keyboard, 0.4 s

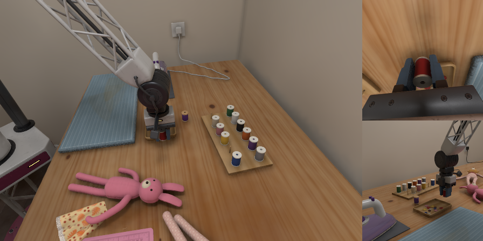R -94 489 528, 1 100 0, -99 1 -15, 27. Camera 539, -4 63 78, 100 6 0

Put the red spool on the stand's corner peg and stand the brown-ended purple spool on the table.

> r36 x27
